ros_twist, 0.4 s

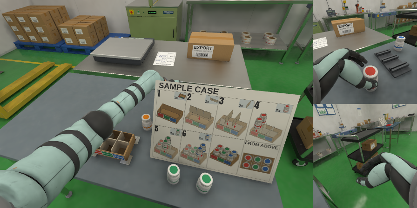R 535 -366 170, 76 31 -57, 38 -92 0, 14, tips 12 26 104, 18 53 106, 4 52 105. L 717 118 79, -3 -65 -76, -100 4 0, 51, tips 13 -8 105, 18 -71 105, 3 -72 106. Base. Head 20 36. Camera 155 29 569, 66 28 -70, 34 -94 -5

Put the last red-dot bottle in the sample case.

right_twist: {linear: {x: 0.000, y: 0.000, z: 0.000}, angular: {x: 0.00, y: 0.00, z: 0.00}}
right_gripper: {position: 0.014}
right_thumb: {thumb_x: 0.000, thumb_y: 0.000, thumb_z: 0.000}
right_index: {index_x: 0.000, index_y: 0.000, index_z: 0.000}
right_middle: {middle_x: 0.000, middle_y: 0.000, middle_z: 0.000}
left_twist: {linear: {x: 0.001, y: -0.008, z: -0.015}, angular: {x: 0.00, y: 0.00, z: 0.00}}
left_gripper: {position: 0.037}
left_thumb: {thumb_x: 0.000, thumb_y: -0.009, thumb_z: 0.000}
left_index: {index_x: 0.000, index_y: 0.013, index_z: 0.000}
left_middle: {middle_x: 0.000, middle_y: 0.016, middle_z: 0.000}
cmd_vel: {linear: {x: 0.000, y: 0.000}, angular: {z: 0.000}}
head: {pan: 0.00, tilt: 0.00}
